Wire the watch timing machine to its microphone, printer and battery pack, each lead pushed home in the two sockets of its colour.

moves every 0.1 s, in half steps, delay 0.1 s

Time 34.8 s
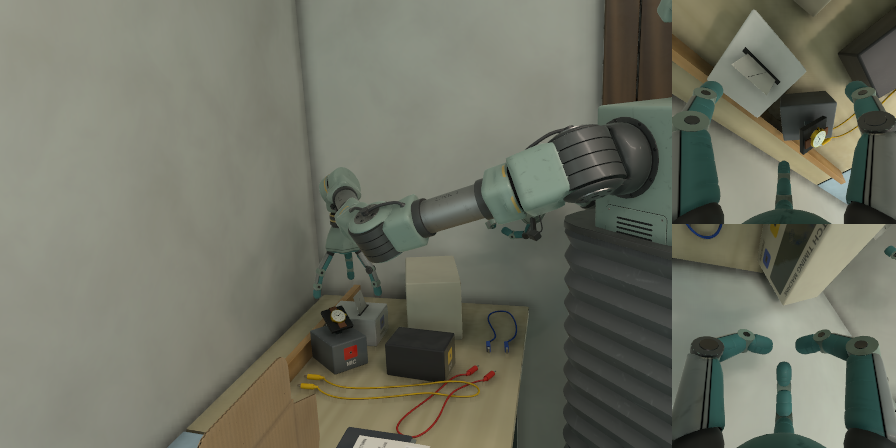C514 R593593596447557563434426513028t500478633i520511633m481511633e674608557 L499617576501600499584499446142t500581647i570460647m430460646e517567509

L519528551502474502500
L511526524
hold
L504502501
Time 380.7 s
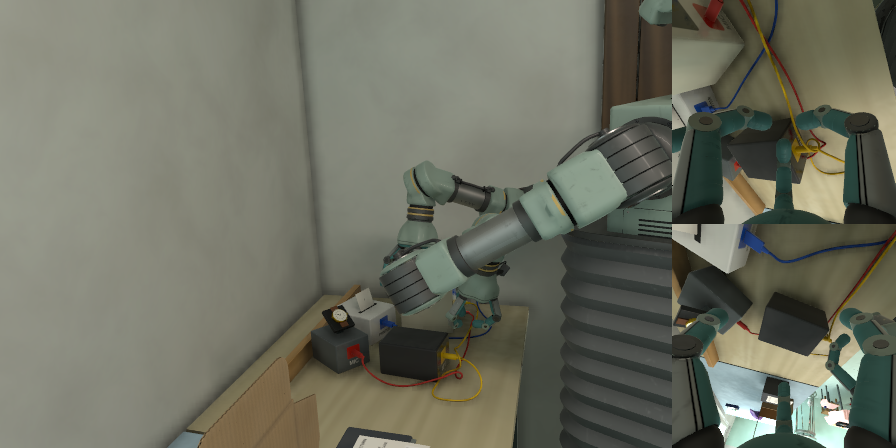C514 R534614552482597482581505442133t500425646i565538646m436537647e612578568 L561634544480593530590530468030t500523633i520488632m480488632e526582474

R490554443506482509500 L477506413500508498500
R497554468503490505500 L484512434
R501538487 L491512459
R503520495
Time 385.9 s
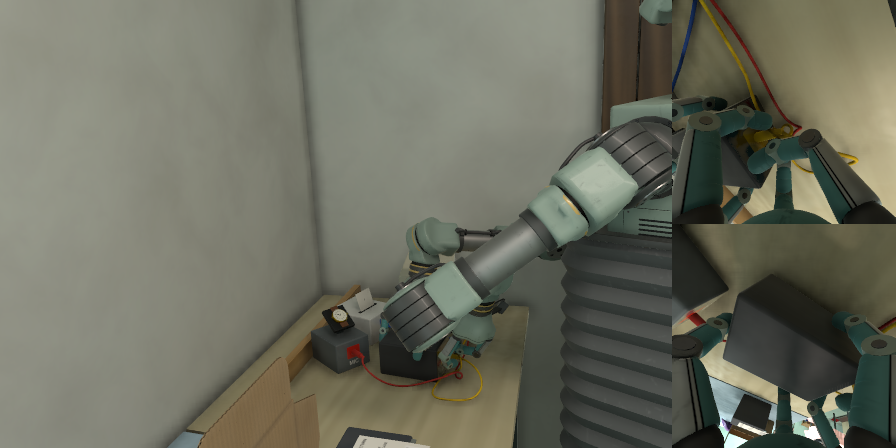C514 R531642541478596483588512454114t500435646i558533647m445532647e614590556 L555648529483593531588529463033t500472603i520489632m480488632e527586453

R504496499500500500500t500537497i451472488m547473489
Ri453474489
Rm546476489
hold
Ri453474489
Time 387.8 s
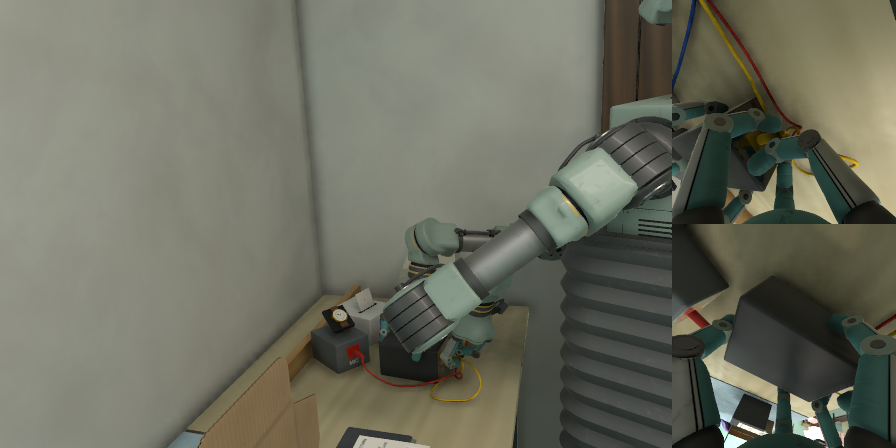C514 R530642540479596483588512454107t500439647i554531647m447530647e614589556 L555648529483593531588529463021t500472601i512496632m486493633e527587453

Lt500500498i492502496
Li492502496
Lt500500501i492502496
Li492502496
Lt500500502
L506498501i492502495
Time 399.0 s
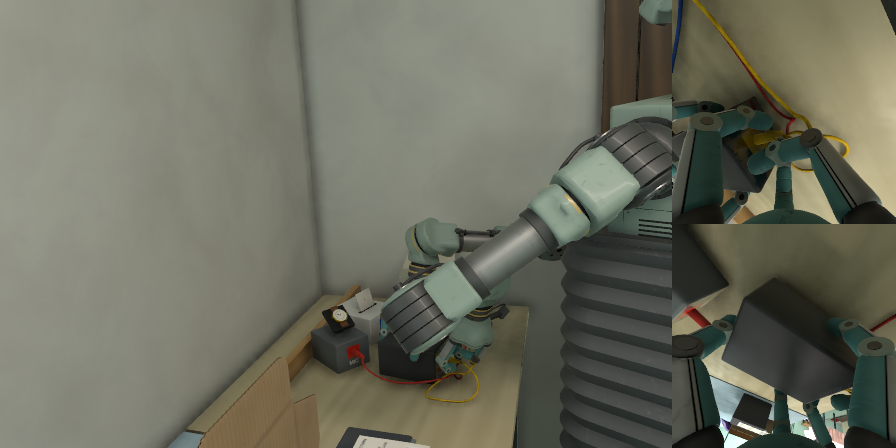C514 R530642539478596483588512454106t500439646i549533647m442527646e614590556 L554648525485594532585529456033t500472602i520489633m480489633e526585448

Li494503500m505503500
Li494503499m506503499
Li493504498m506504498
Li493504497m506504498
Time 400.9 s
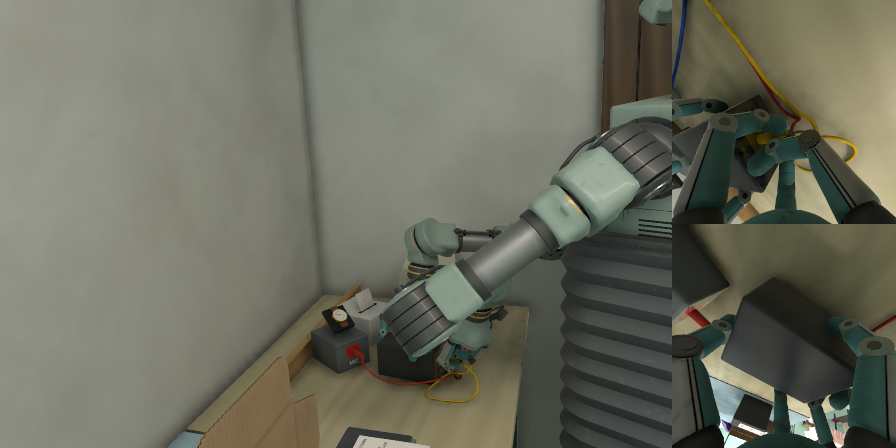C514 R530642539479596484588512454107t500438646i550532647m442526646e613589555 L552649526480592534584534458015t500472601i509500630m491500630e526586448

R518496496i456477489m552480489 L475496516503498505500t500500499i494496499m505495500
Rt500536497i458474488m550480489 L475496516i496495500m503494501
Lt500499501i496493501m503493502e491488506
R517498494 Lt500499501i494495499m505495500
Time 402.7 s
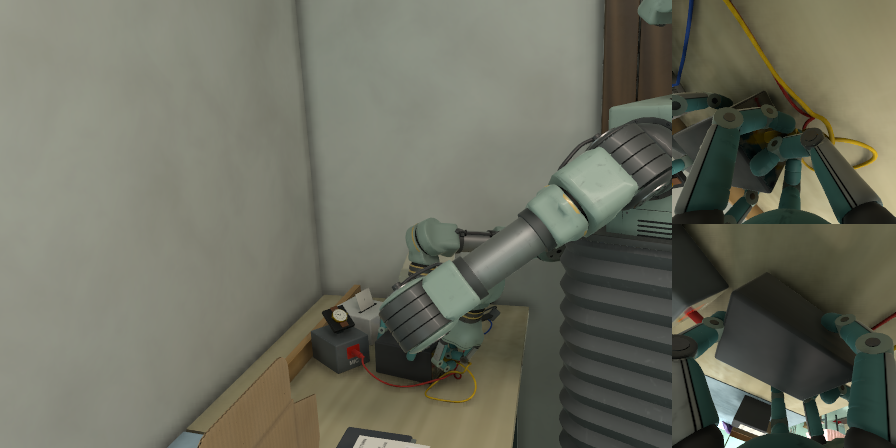C514 R530642539478596484587512453108t500430645i551524647m444520647e614590556 L548649529479591535584536459018t500476599i510509625m491509626e526585449

Lt500498499
R521504493 Lt500499501
L480494510t500499502
R523504491 L476496511t500499503i497495502
R525506491 L474496514t500499504m502494502
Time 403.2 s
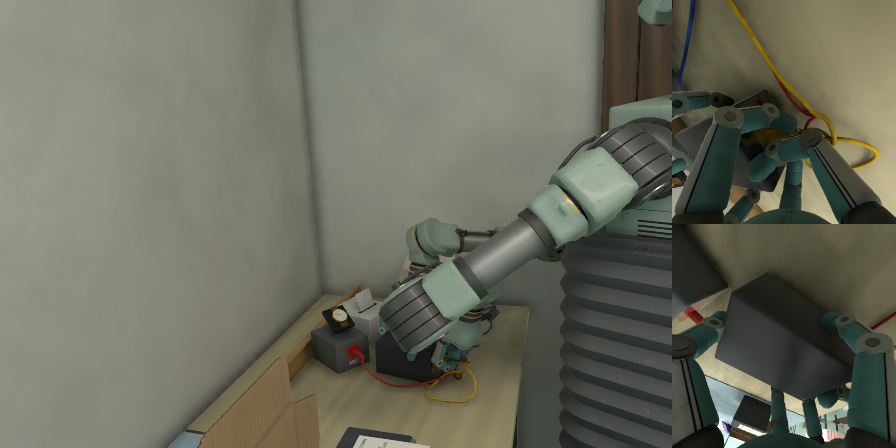C514 R531642539478596484588512453108t500430645i551524647m444520647e614590556 L548649529479591535584536459021t500474596i510511625m492511625e526584449

R526506488 L470498514
L471498516t500499505
R526506488 Lt500498507
L472496514t500499504i498495502
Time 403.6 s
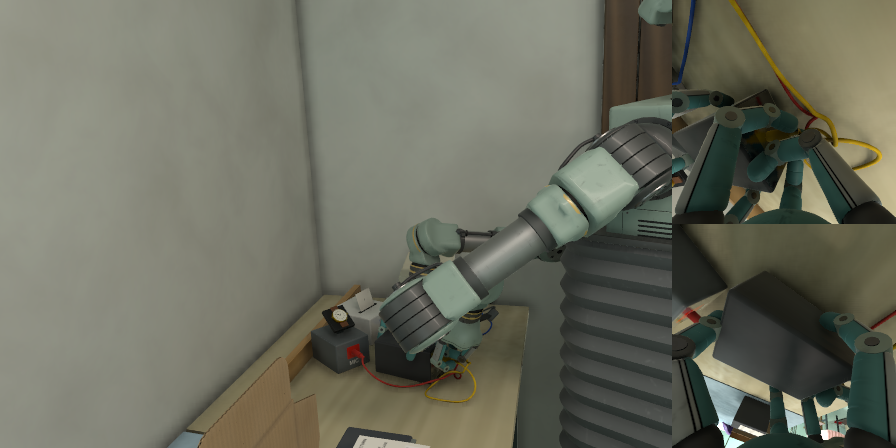C514 R531642539478596485587512453108t500428644i551522647m443518647e614590556 L547649529478591536584536459021t500474596i510512624m491511624e526585449

L472496514t500500502m502495502
Lt500502501
Lt500502499
hold
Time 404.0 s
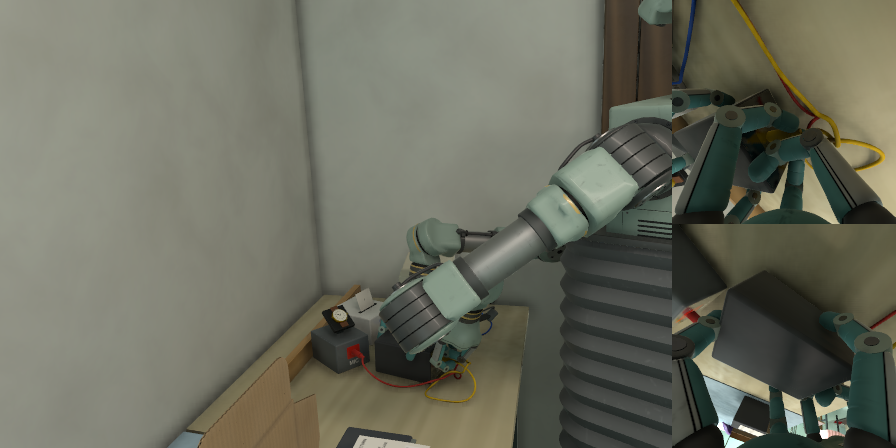C514 R531642539478596485587512453108t500427644i551522647m443517647e614590556 L547649529478591536584537460022t500476594i510513623m491513623e526585449

hold
R521504492 L485494507t500495504
R517504494 L495492503t500493501
R514502497 L502492500t500493501
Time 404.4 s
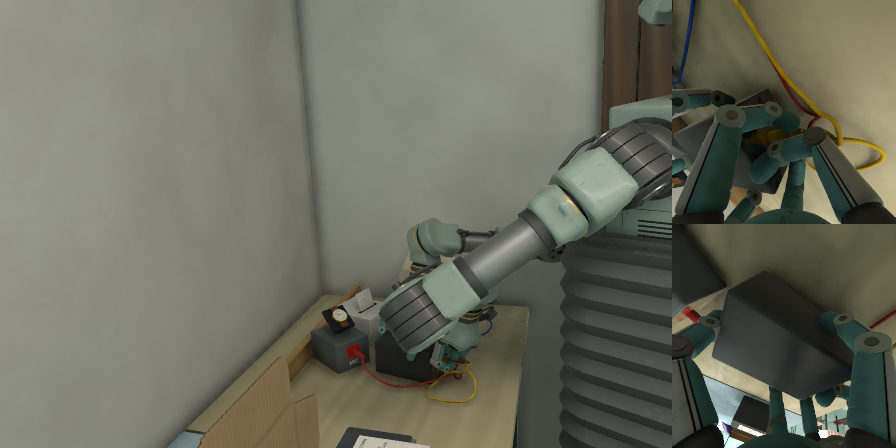C514 R531642539478596485587512453108t500427644i551522647m443517647e614591556 L547649529478591536584536459022t500476594i511514624m491514623e526584449

R510500498 L507492496t500493501
R508496500 L511494494t500494503
R506496501 L512494491t500499503
L511496494
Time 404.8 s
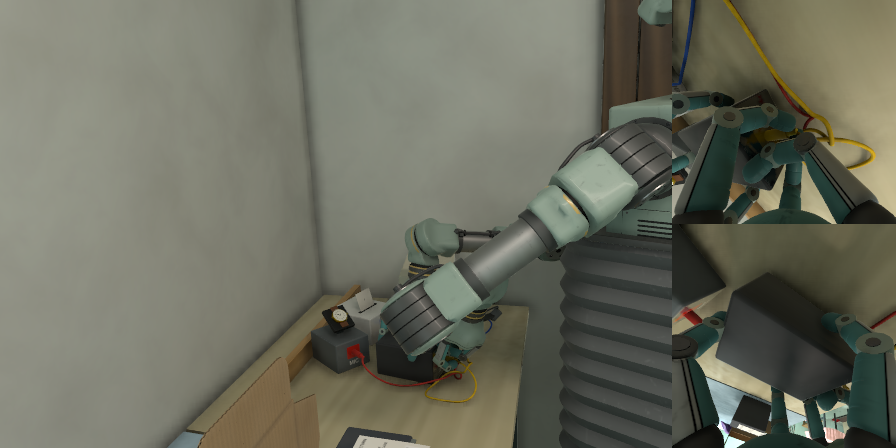C514 R531642539480597484588511453107t500432645i551525647m444521647e614590556 L549649528477591536584537460023t500468596i511510626m491509626e526585449

R508494500 Lt500505504
Rt500538498i456477488m547480489 Li497497500m502497500
Lt500502501m502497501
Li497497501m502497501
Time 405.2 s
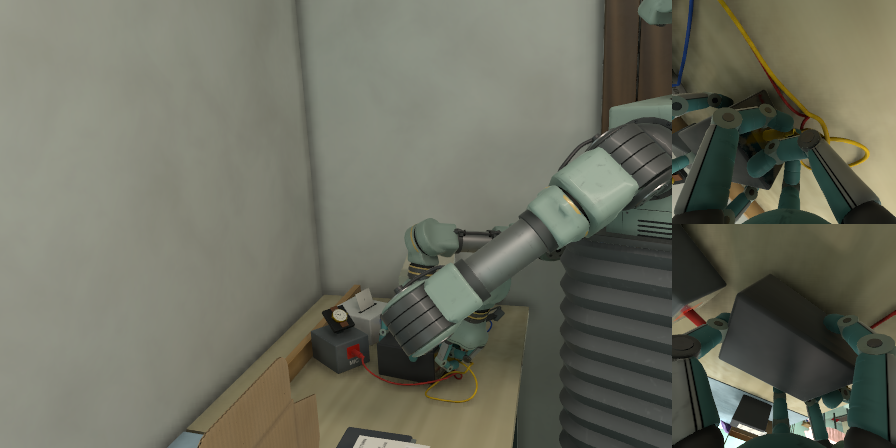C514 R531642539480596483588511454107t500434646i551527647m444524647e613590555 L550648528477591536584537460019t500473600i511508627m491508627e526586448

Lm502497501
R509496502 L502496500t500523525i502488506m496487507
R507496503 L505496497t500545533i510481506m487480507
L509492494t500541527i514479505m484477506
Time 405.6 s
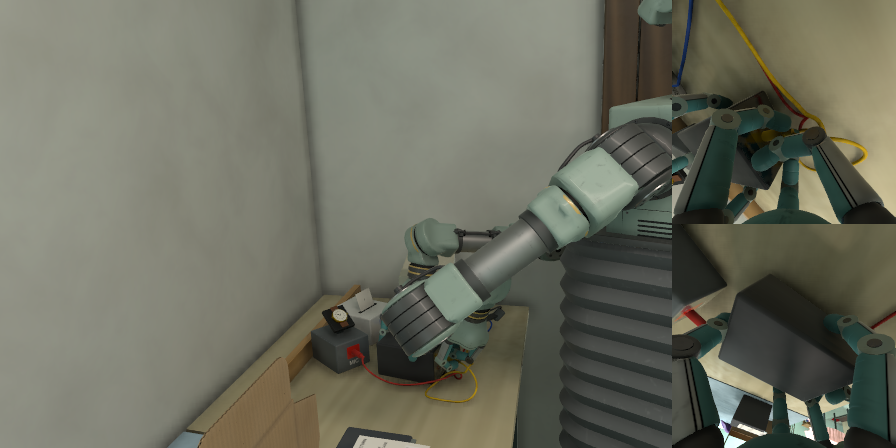C514 R530642539479596483588511454107t500434646i551527647m444523647e613590555 L550648527478591535584536459011t500482612i512504630m490503630e526586448

R507496505 L516492490t500533516i513482502m487482502
L520488488t500530513i503494500m495493500
L518470488t500527511i498501499m499498499
R508496507 L521450483t500528511i496504499m501499500
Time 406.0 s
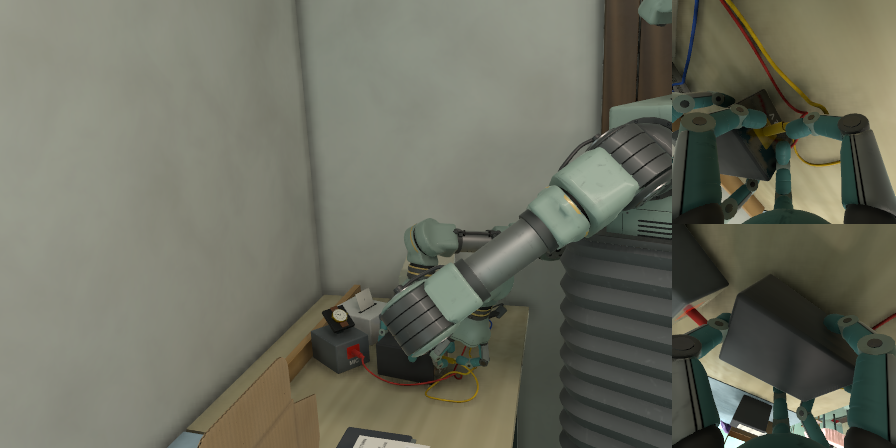C514 R530642539479596484588511454107t500436646i551528647m444525647e613589555 L551646527477590536584537460029t500513627i523485634m477487633e526585448

L524434481t500525508i497504499m501499500
L516434486t500503501m502502500
L510452492t500489497i499501500m502503500e485474507
Rt500534497i455474488m547477489 L507472496t500485497m502503500
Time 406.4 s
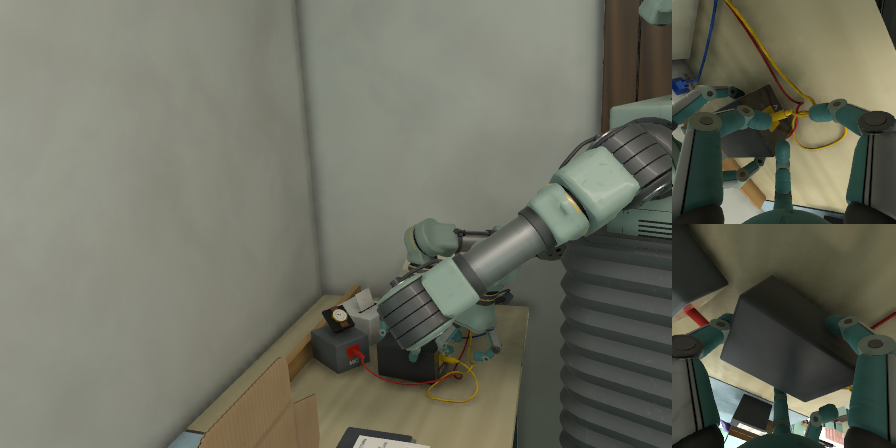C514 R530642539479596483588511454106t500436646i551529647m444526647e613589555 L554637524477591536584537460040t500536636i520489633m479486633e525583448

Lt500489497
hold
hold
hold
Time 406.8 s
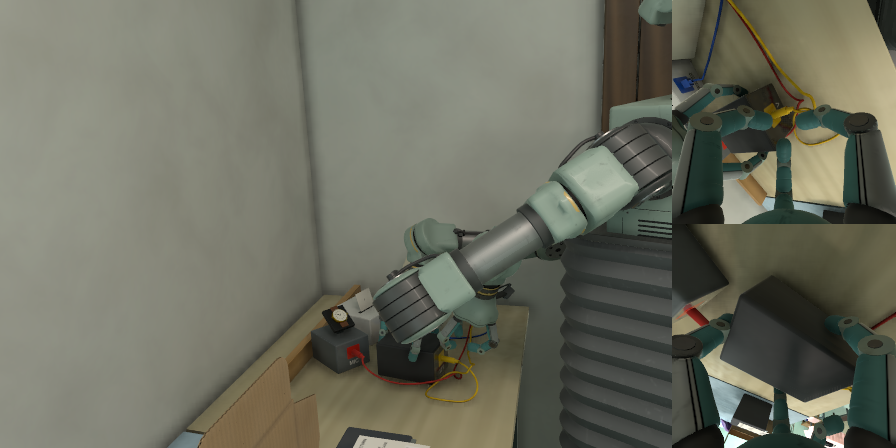C514 R530642539479596483588511454106t500436646i551529647m444525647e613589555 L554635524477591535584537460030t500523633i520489633m480488633e523581449

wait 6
Rt500527499i463479493m539481494
R508496507500502502500t500510501i486492500m516493501
R507496505500508502500t500499500i501500500m500500501
R507494505500512502500t500498500i502501500m499501500
R507490505t500497500i503501500m499501500
R507480505t500497500i503502500m499502500
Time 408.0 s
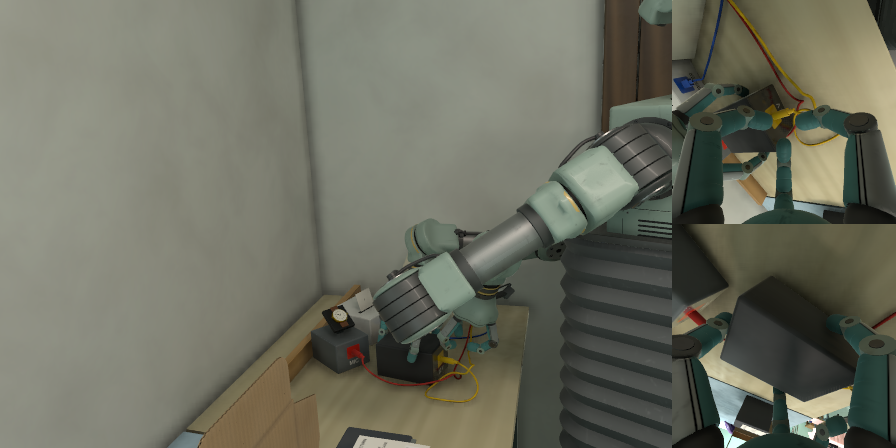C514 R530642539478596484587512452112t500433646i553530647m440526647e613590555 L554635524477591535584537460029t500522633i520489633m480489633e523581449

R505458503t500491500i510506500m493508500
R505434503t500489500i512507500m490511500
R502414502t500493501m490512499
R502408500i505503499m499506499
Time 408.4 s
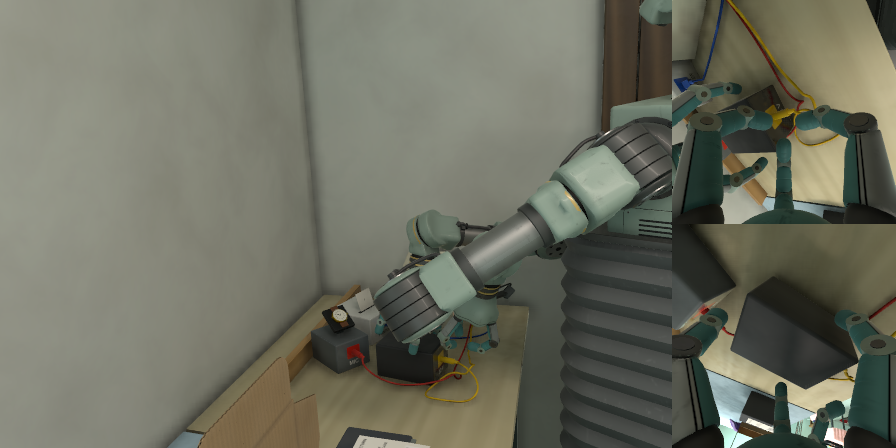C514 R530635539477596484585512449135t500423646i563536647m431536647e613589556 L554635524477591535584537459029t500522633i520489633m480489633e523581449

R502430500t500501500m504501500
R504458499500502500500t500501500
Ri501501500
R504494499
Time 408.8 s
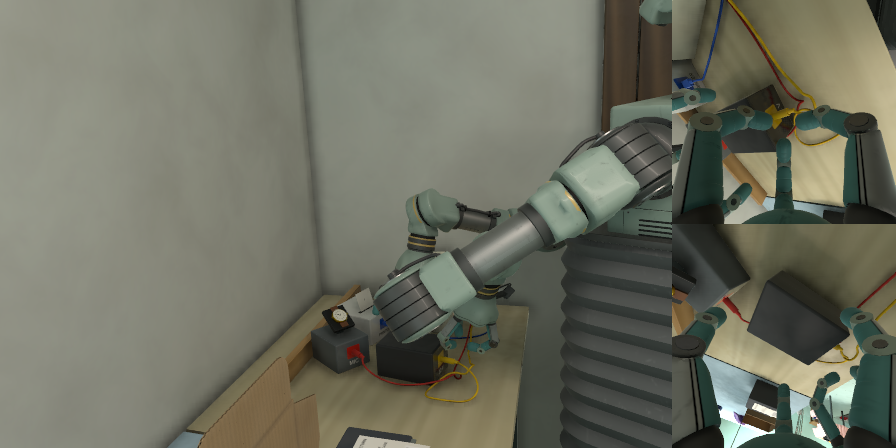C514 R530625539477596485585512449137t500423647i566538647m433538647e612585559 L554635524477591535584537460029t500522633i520489633m480489633e523581449

hold
hold
R506468511498502498500t500508500i492496500m507496500
R510440527497508497500t500512500i490494500m511494500 L505496503
R518410557492518493500t500511500i490494500 L515496523500498500500
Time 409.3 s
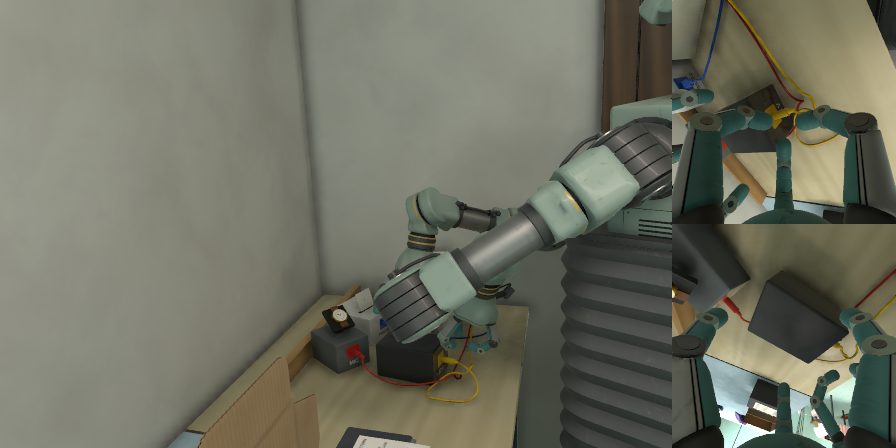C514 R530623540477596484585511448129t500427647i563536647m437536647e611585559 L554635524477591535584537460029t500522633i520489633m480489633e523581449

R528402584489530488500t500507500i491494500m510495500 L527498550
R539414616486540483500t500504500i490494500m510494500 L540498582500494498500
R545434636485548479500t500504500i490494500m510494500 L549498604500492498500
R550456651484554475500t500505500i490495500m510494500 L555498623499488496500
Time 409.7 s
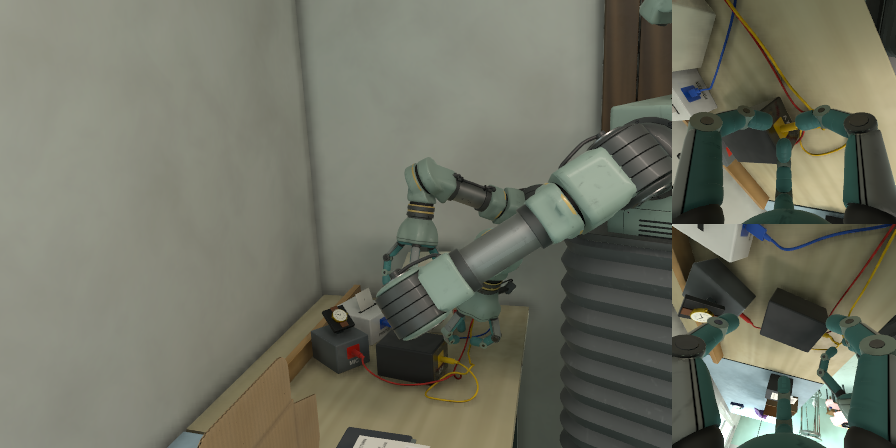C514 R534610553481597482576503435104t500437647i551529647m449529647e611578568 L558635532477591535585536461029t500522633i520489633m480489633e525583457

R553472654484556475500t500508500i490494500m510494500 L555498634499486496500
R553486654486556474500t500509500i490494498m510494498 L552500640497484495500
R552496648487552476500t500509500i490494494m510494494 L549500643497482495500
R547502635490544480500t500509500i490494490m510494490 L545500646499482494500
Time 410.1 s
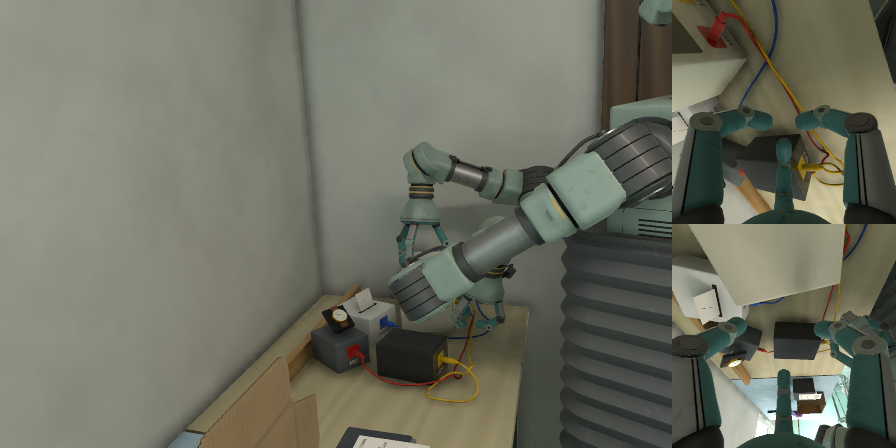C514 R542606578489597479552487415079t500446647i539522646m461522646e615569581 L565636553477592532588534467029t500522633i520489633m480489633e531587480

R542506620492534483500t500508500i489494488m511494488 L543500646499482496500
R535508597498524488500t500511494i490495491m510495491 L543502646499484496500
R528508576498516492500t500512490i491495495m509495495 L541506645499484496500
R522506544t500512487i492496498m508496498 L537512635499486496500
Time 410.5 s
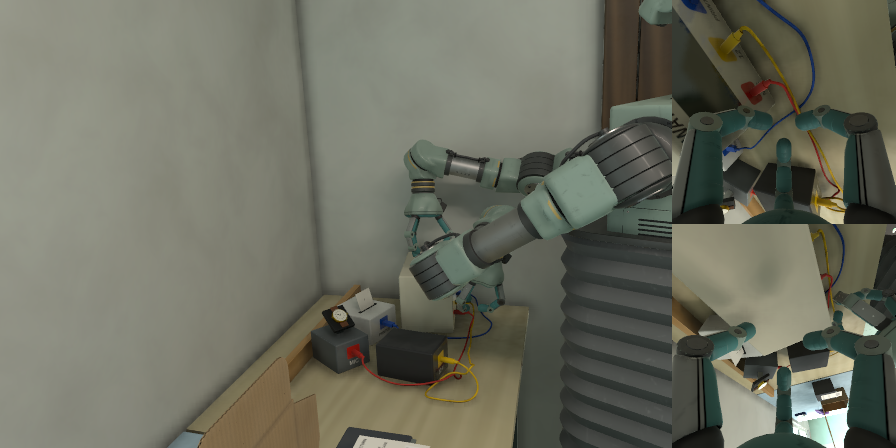C514 R547607596494597476534480408055t500456646i527516634m473516634e617561587 L571636574476593529592531475029t500522633i520489633m480489633e543587501

Rt500512491i495497500m505497500 L533518626501488496500
Rt500509495i497498500m503498500 L525520607502492498500
Rt500507498 L519522592502494500500
R503496495t500505499 L513522571
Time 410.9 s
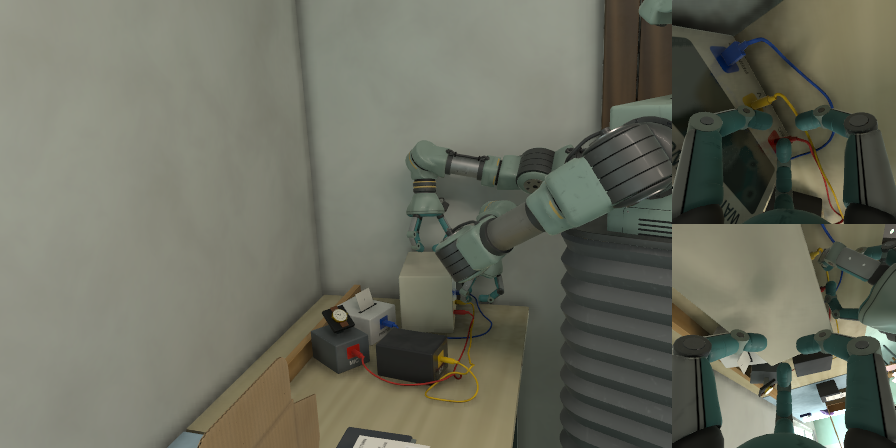C514 R549608602494597476531479407033t500472633i520512633m480512633e617559588 L577640597476594526594529482029t500522633i520489633m480489633e558585518

Rt500505500 L509520553
Rt500500499i493496496m507496496 L504512530
Rt500502500i499500500m500499500
Ri501500500m499500500
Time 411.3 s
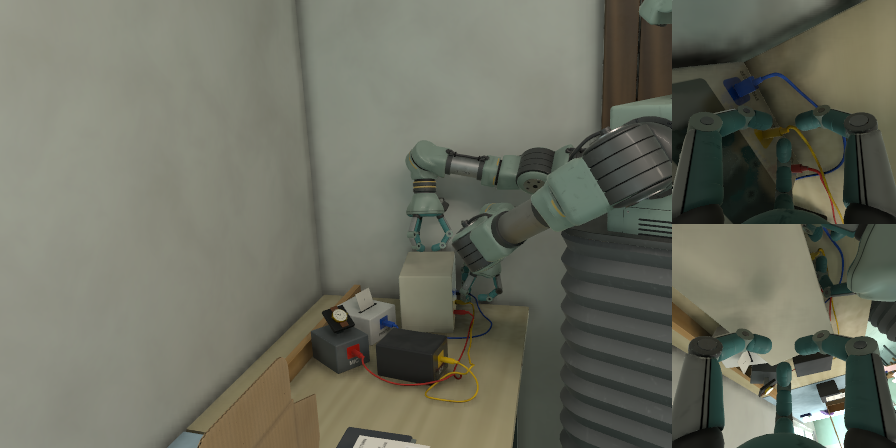C514 R549608603494597476531479407026t500476632i517510631m483510631e617559588 L578643606476594526594529483029t500522633i520489633m480489633e567583525

Rm497502502 L500498498
Ri502501501
hold
hold
hold
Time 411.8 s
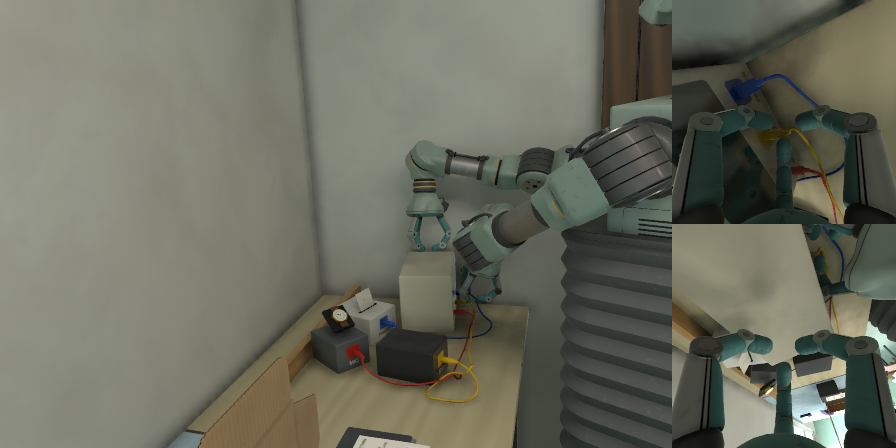C514 R549608602494597476531479407028t500478633i519511633m481511633e617559588 L578643606476593526594529483029t500522633i520489633m480489633e568582525

L501496496
R504496491 L499496494
L498496492
hold
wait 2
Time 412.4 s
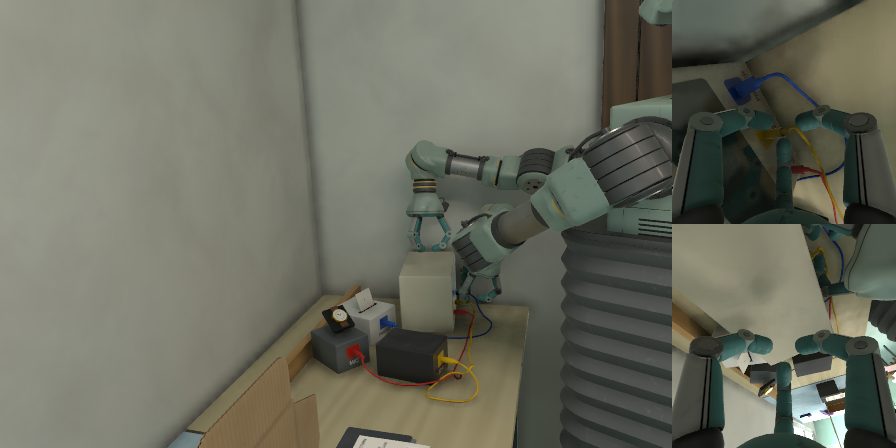C514 R549608602494597476531479407028t500478633i519511633m481511633e617559588 L578643606476593526594529483029t500522633i520489633m480489633e567583525

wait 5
Lt500496501
Lt500495505
Lt500492501
Lt500487494
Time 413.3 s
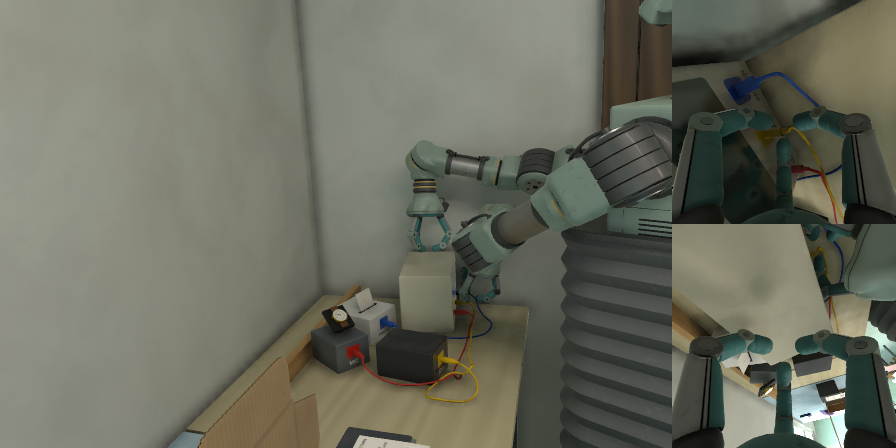C514 R549608602494597476531479407028t500478633i519511633m481511633e617559588 L578643606476593526594529483027t500519636i520489633m480489633e567583525

Lt500487494
Lt500487493
Lt500488493
Lt500488492
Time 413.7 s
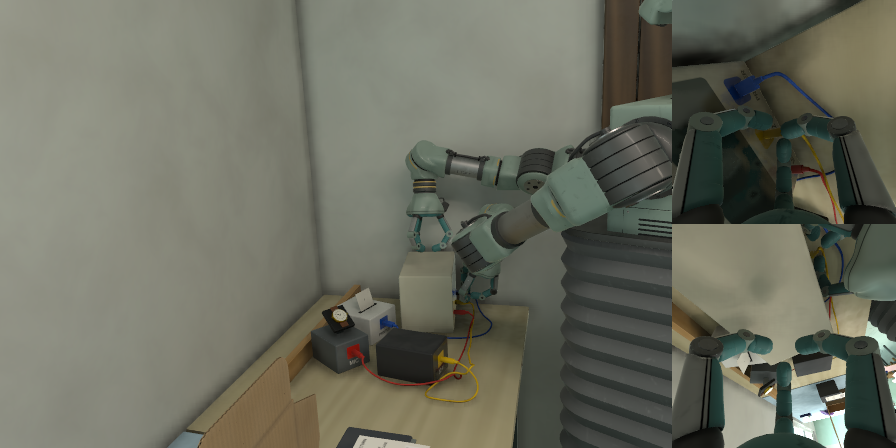C514 R549608602494597476531479407028t500478633i519511633m481511633e617559588 L578643606476593526594529483016t500503628i520489633m480489633e567583525

Lt500489492
Lt500489491
Lt500490490
Lt500490490
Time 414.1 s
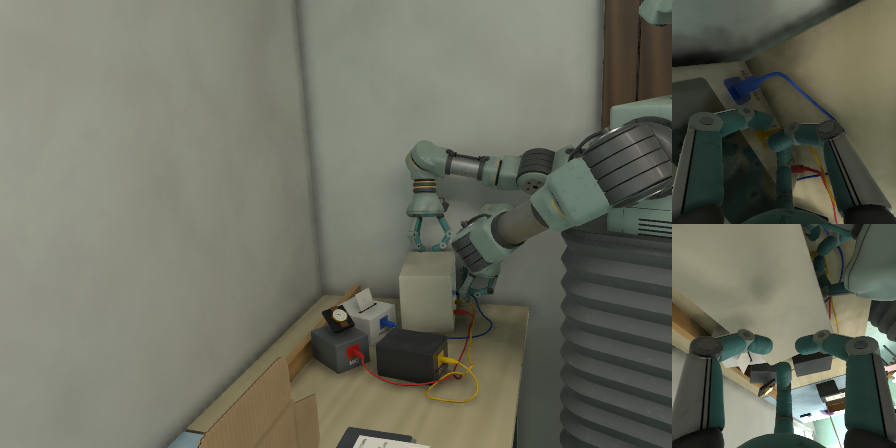C514 R549608602494597476531479407028t500478633i519511633m481511633e617559588 L578643606476593526594529483021t500489618i520489633m480489633e567583525

Lt500491490
Lt500492490
R503506495 L499500494t500492491
R503522495 L495504487t500494492
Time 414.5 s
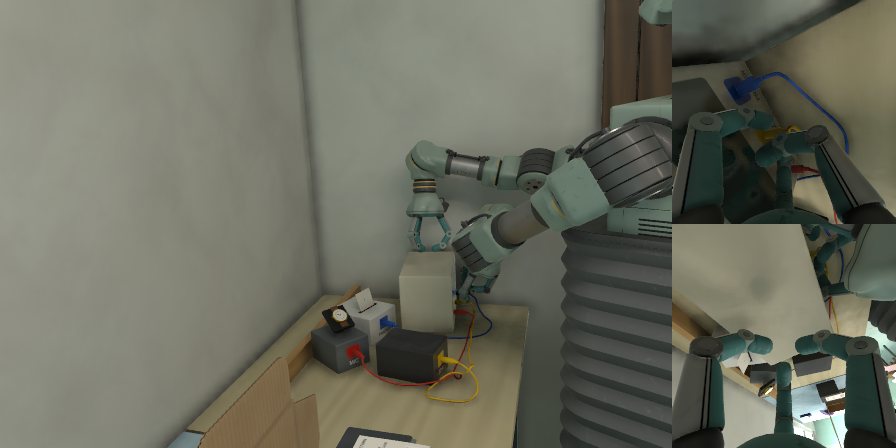C514 R549608602494597476531479407028t500478633i519511633m481511633e617559588 L578643606476593526594529483029t500478605i520489633m480489633e567583525

R505534495 L492510483t500496495
R505540495 L492516483
R505534495 L494518489t500499500
R503528495 L497518495t500499501
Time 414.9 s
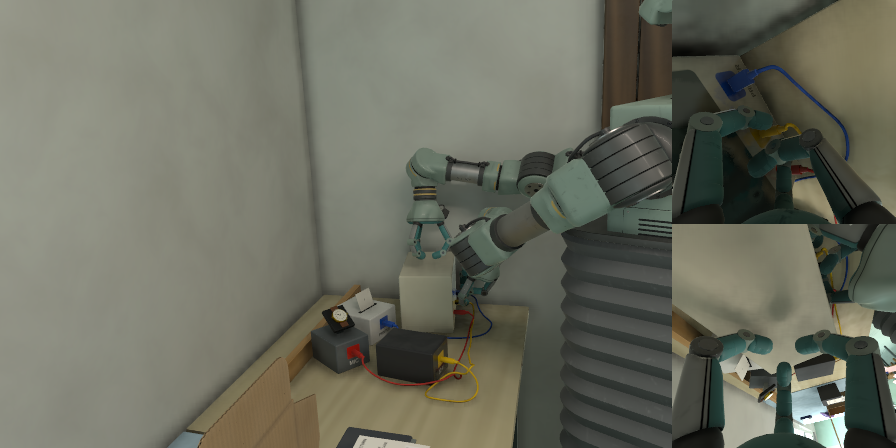C514 R549614602494597476531479407028t500478633i519511633m481511633e617561587 L577645604476593526594529483032t500473599i520489633m480489633e566584523

R503518495 L499512496
Lt500499502
hold
hold
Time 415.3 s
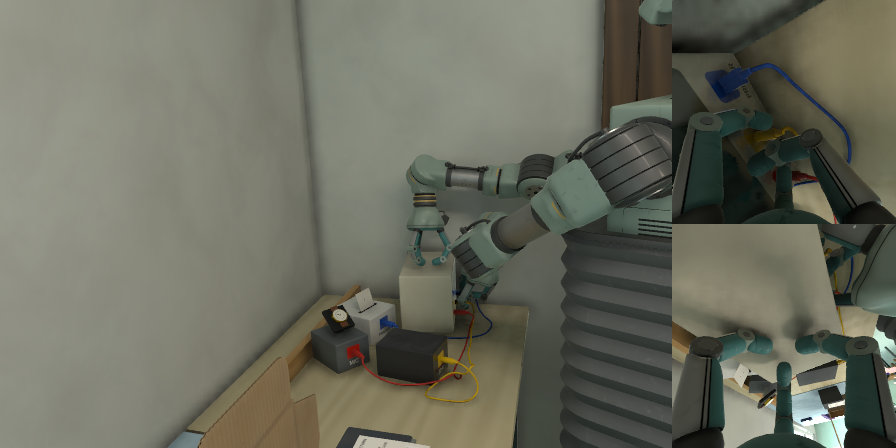C514 R549617602494597476531479407028t500478632i519511633m481511633e617563586 L577648604476593526594529483033t500472602i520489633m480489633e566585522

Lt500500501
hold
Li496502501m504503501
hold
Li494503499m506503499
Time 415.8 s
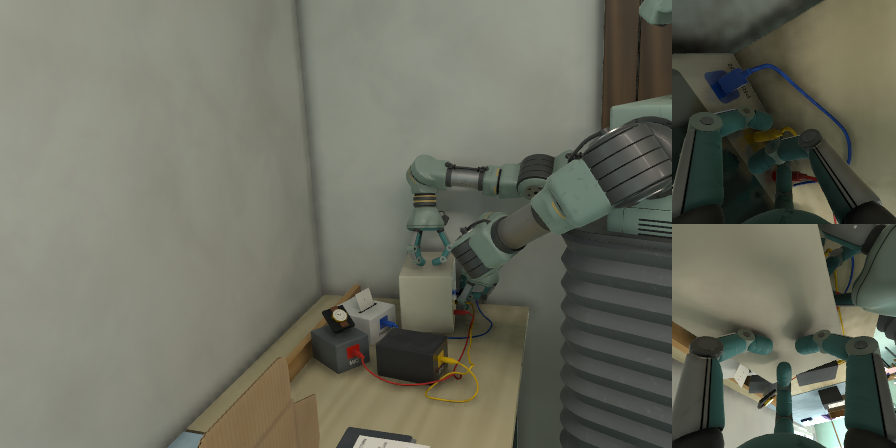C514 R549617602494597476531479407028t500478632i519511633m481511633e617563586 L577648604476593526594529483032t500472603i519489633m481489633e566585522

Rt500499500 Li493504498m507504498
Li493504497m507504497
Li494504497m507504497
Lt500500498i494504497m507504497
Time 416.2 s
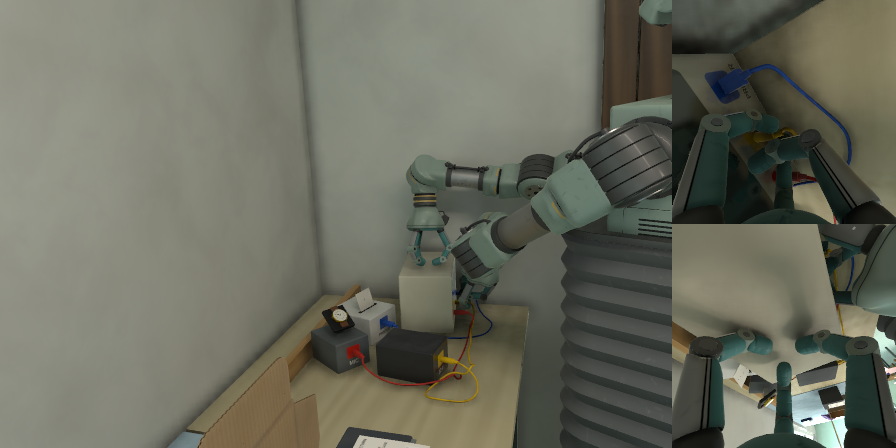C514 R549617602494597476531479407028t500477632i519511633m481511633e617563586 L577648604476593526594529483021t500472603i512493632m488493632e566585522

Li494504497m507503496
Lt500501498i493503497m507503496
Rt500500501
Li494501497
L502498498t500500501m507502496
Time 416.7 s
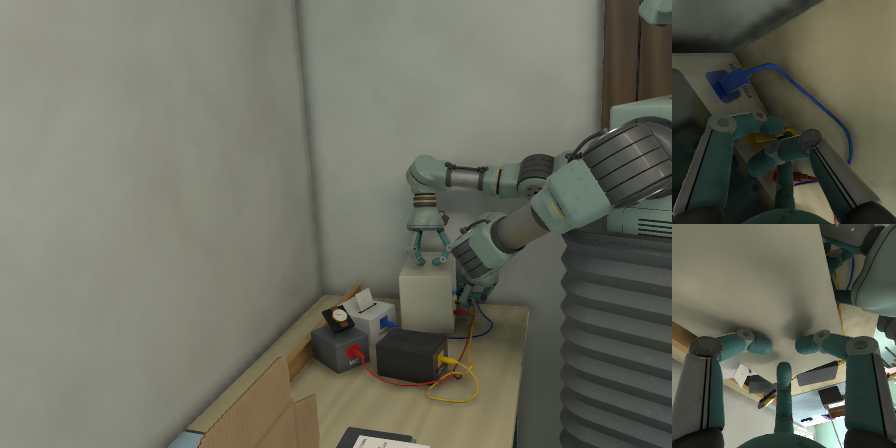C514 R549617602494597476531479407028t500477632i519511633m481511633e617563586 L576648604476593526594529483015t500472600i509496631m491496631e566585522

hold
hold
hold
R507508494 L498498498500498502500
R511518494 L492498500501498506500
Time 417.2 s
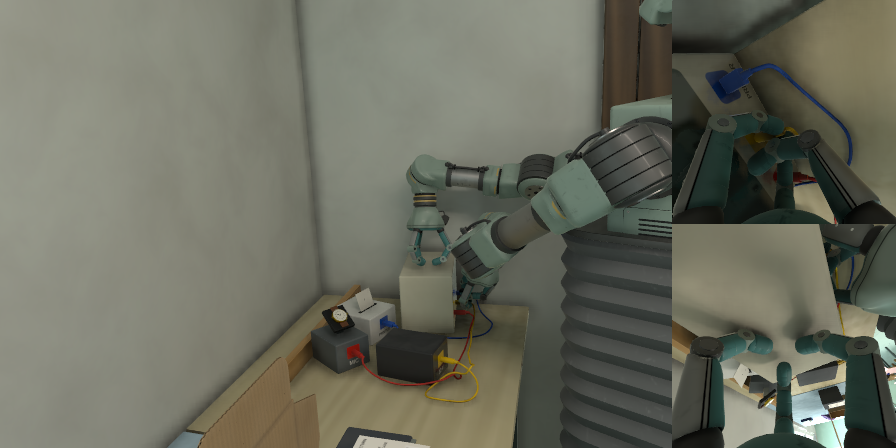C514 R549617602494597476531479407028t500478633i519511633m481511633e617563586 L576648604476593526594529483015t500472601i509496631m491496631e566585522

R515526493 L486500501502498510500e501492506
R521530492t500499501 L478500503502498512500
R525532491 L470500504502498512500
R527530490t500499503 L464500505502498510500
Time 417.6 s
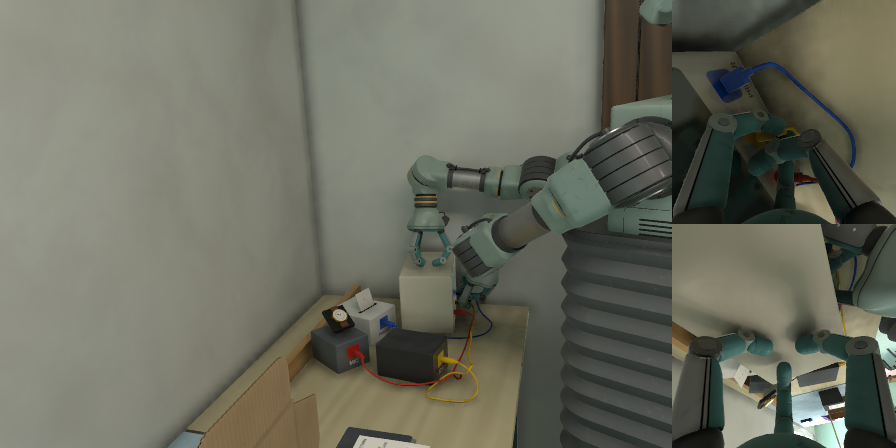C514 R549618602493597477532481407028t500478631i519511633m481511633e618564586 L575648604472592527593532484015t500472601i510498630m491499630e567585523

R527530492 L460500506502498508500
R527530492t500499505 L455500508i495495500m506496499
R525530495t500498505 L453500508t500500498m504495501
R523530495t500498506 L448500507i495495500m505495500
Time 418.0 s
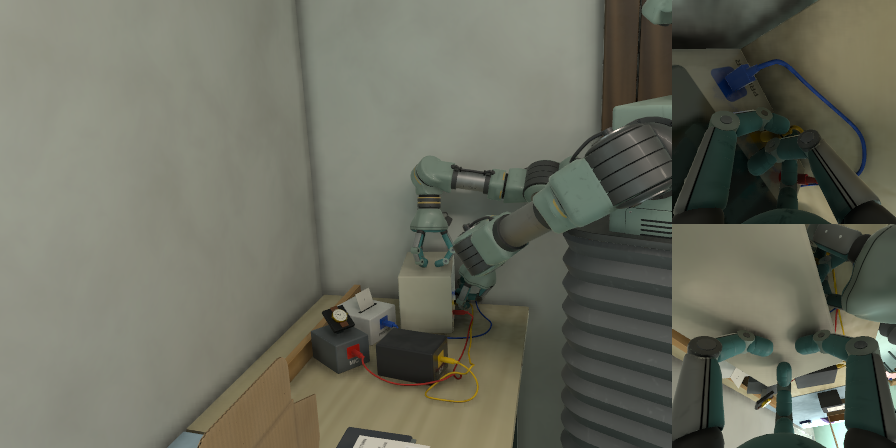C514 R551618601492597478532482407027t500479630i519511633m481511633e620567587 L573648605469591528592536485015t500472601i509503628m491504627e567584524

R522530495t500497506 L448500507t500501498
R520530496 L448502505t500501498
Rt500496506 L452500504
Rt500496507 L453500502t500500497m503494502
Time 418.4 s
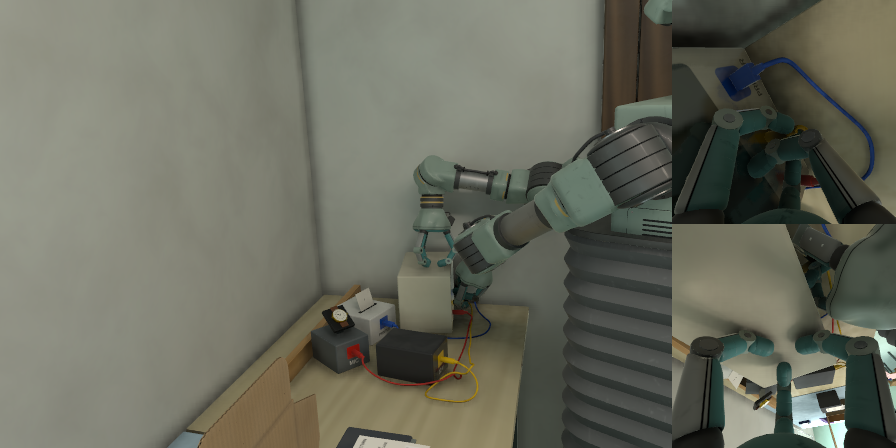C514 R552618601492597478532482407027t500479630i519511633m481511633e622568588 L571648606469591528592536485018t500473599i509508626m491509625e567584524

Rt500495507 Lt500500497i497494502
Lt500499496
Rt500494507 Lt500498496
Rt500494508 Lt500496496
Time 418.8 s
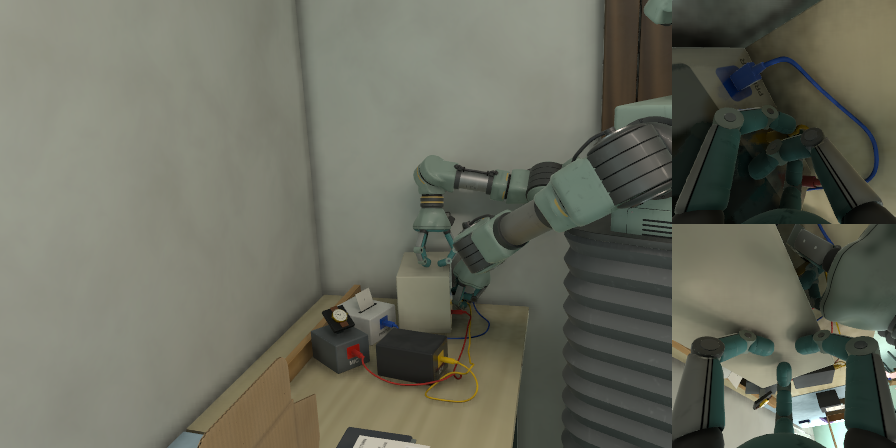C514 R552618601492597478532482407027t500479631i519511633m481511633e622568588 L570649607469591528592536485019t500475597i509510625m491511624e566583524

Rt500493508
R518532496
Rt500493508 Lt500500498
Lt500501499
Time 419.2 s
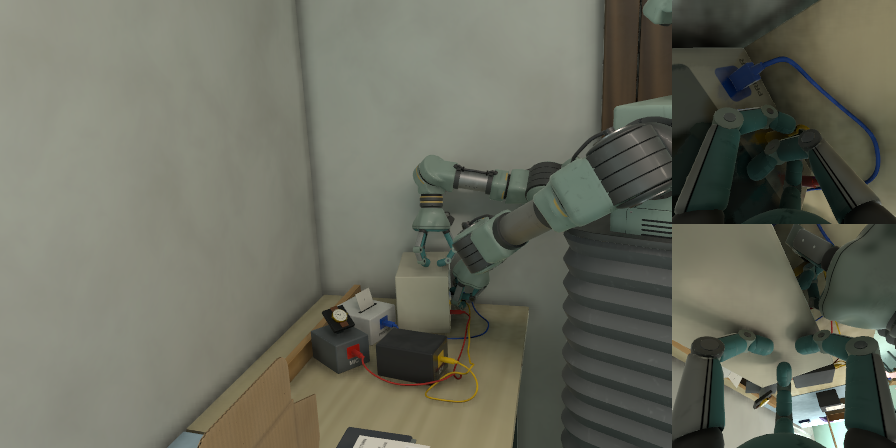C514 R552618601492597478533482407028t500478632i519511633m481511633e621568588 L569649607468591528592537485019t500473597i510509625m491510624e566583524

Rt500493508 Lt500502499
Lt500502499
Lt500500501i498495502m502495502
Rt500493507 Lt500498502
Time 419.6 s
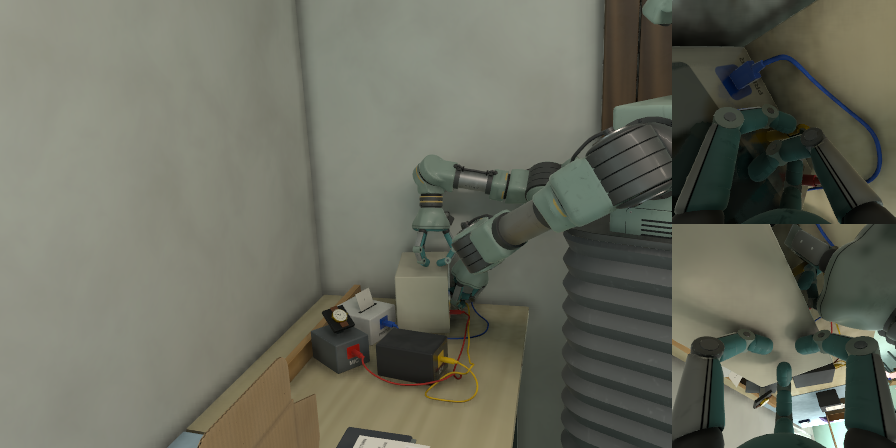C514 R552617601492597478533482407028t500478633i519511633m481511633e622568588 L569648607469591528592536485019t500476595i510510625m492511624e566583524

hold
L471500498t500497505
R522536497 L467502501t500496505
L462502502t500496502
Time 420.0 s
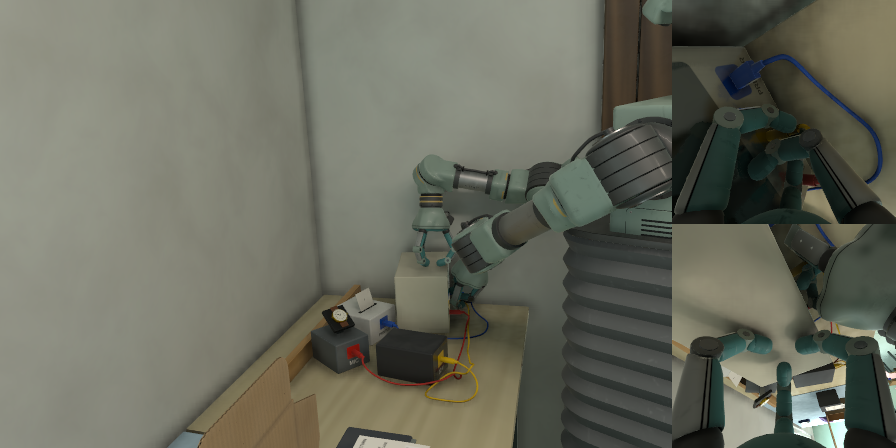C514 R552617600492597478533482407028t500477633i519511633m481511633e622568588 L568648607468591528592537485020t500474597i510510625m491511624e566583524

R524536497 L456502505t500498499
L454502506t500500497
Lt500501499
hold
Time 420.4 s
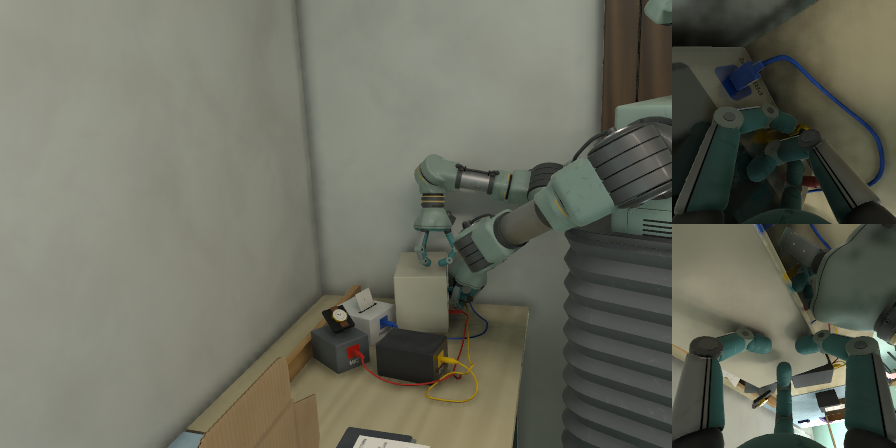C514 R553617600492597478533482407029t500477633i519511633m481511633e622569588 L568649607468590529592537486020t500474596i510510625m492511623e567583524

Rt500495506
R518538498
Rt500496506
hold
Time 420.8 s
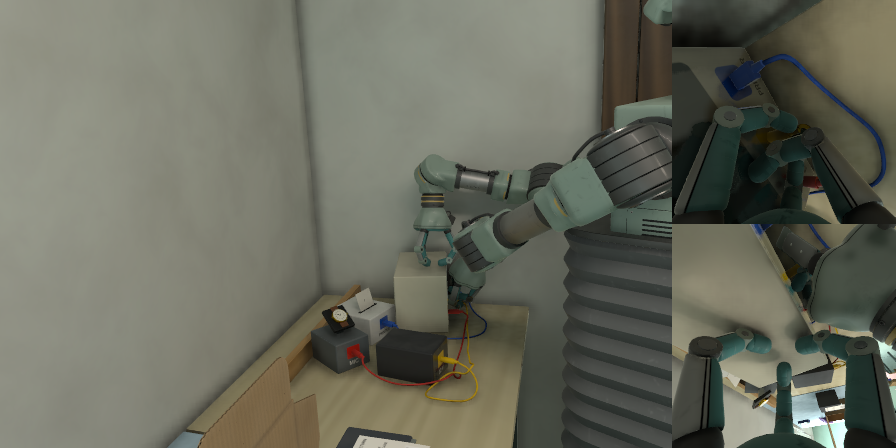C514 R553617600492597479533482407029t500476633i519511633m481511633e622569589 L567649608468590529592537486020t500476595i511511624m492512622e567583524

Rt500497506 L465500497
hold
Rt500497505
hold
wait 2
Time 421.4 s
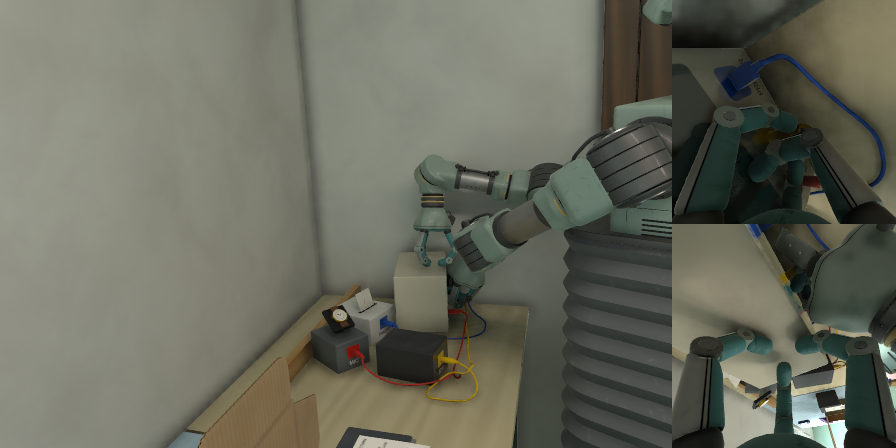C514 R553617601492597479533482407028t500478632i519511633m481511633e622569589 L567649608468590528592537486020t500476595i511511624m492512623e567583524

hold
R515530495 L476498495
R513524495 L489498494
R511518496 L497496495
R507510494t500496506 L505496495t500496505
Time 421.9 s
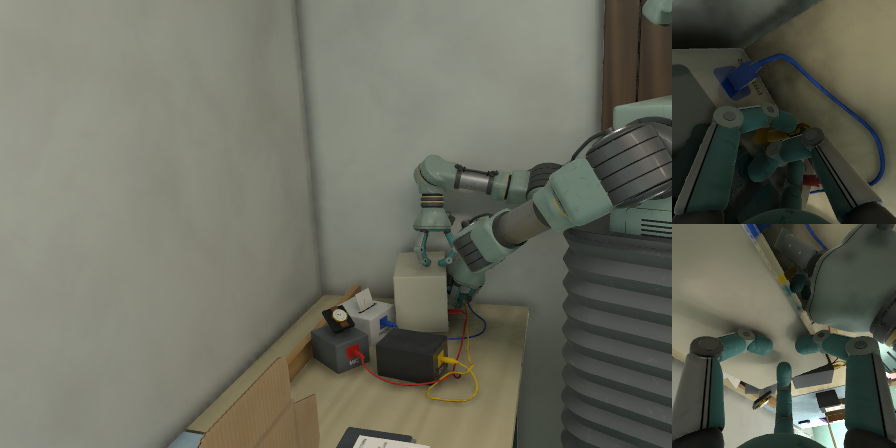C514 R553617601492597478533482407028t500478632i519511633m481511633e622569589 L567649608468590528592537486020t500475595i511510625m492511623e567583525

R505500495 L509494496t500496506
R503490493 L509494496t500499502
R497474495t500495504 Lt500502500i497498500m503497500
R493462495 Lt500503500i496499499
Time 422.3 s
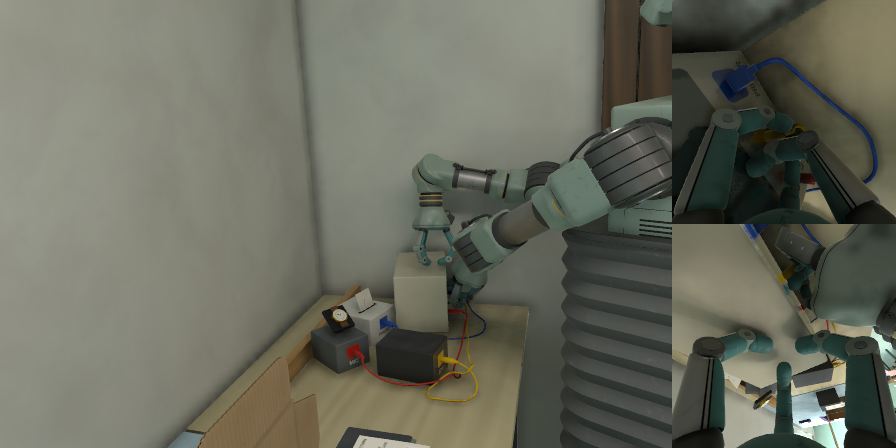C514 R552617601494597477531480407028t500477635i519511633m481511633e622568588 L568648607467590527592537486018t500472600i510506628m491507626e567583525

R491462496t500498500 Lt500501498i496499499m504498499
R497472495t500502497 L501496496
Rt500503496
Rt500503497
